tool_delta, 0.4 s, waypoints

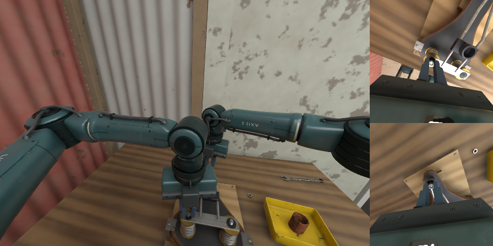R 93 347 382, 0 100 1, 90 0 -43, 12. L 8 323 204, 0 100 0, 100 0 6, 12. Base. Camera 469, 0 40 92, 100 0 0

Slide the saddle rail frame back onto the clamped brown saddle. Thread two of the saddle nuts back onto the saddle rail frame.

R500500499500500606488 L501500500500501607488 B500500500
